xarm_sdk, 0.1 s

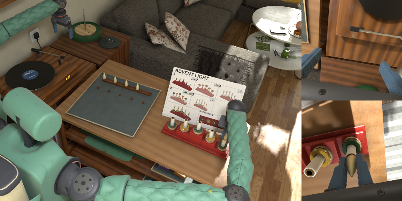R 757 -600 125, 0 0 -100, 5 -100 0, 18. L 860 544 291, 0 0 -100, 0 100 0, 110. Camera -398 -708 1361, 66 32 -69, 49 -87 6
right.set_servo_cartesian([756.8, -600.0, 125.3, -179.8, -0.1, 3.1])
right.set_gripper_position(137)
left.set_servo_cartesian([859.7, 544.0, 290.6, 180.0, -0.2, 180.0])
left.set_gripper_position(850)

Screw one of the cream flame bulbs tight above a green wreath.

right.set_servo_cartesian([756.9, -600.3, 124.6, -179.8, 0.0, -23.9])
right.set_gripper_position(67)
left.set_servo_cartesian([859.5, 543.9, 290.8, 179.9, -0.1, 180.0])
